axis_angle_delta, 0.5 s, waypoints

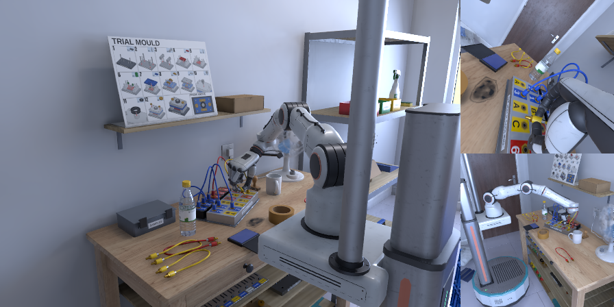R 642 -271 76, 9 19 -98, 7 98 20, 0, tips 24 51 154, 26 80 157, 9 62 91, -14 58 82, -31 59 74. Base. Camera -325 842 641, 65 -71 -25, -74 -68 0

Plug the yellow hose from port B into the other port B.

position: -4.2 -1.0 2.3; rotation: 0.19 -0.85 0.49 17.0; thumb: 0.5 3.0 -1.6; index: 0.7 -2.9 -2.0; middle: 0.0 0.2 -0.2; ring: -0.1 0.2 -0.2; little: 0.0 0.0 -0.1
base: 0.0 0.0 0.0
